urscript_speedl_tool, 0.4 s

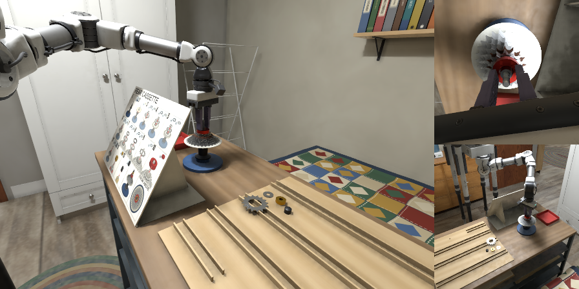R -42 226 729, 0 100 0, -60 0 -80, 28. Base. Camera 377, 1 38 93, 100 -3 0

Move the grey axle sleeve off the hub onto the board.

speedl(in_tool([0.000, 0.000, 0.000, 0.00, 0.00, -0.02]), a=5)
rq_move(255)
set_base([0.000, 0.000, 0.000])
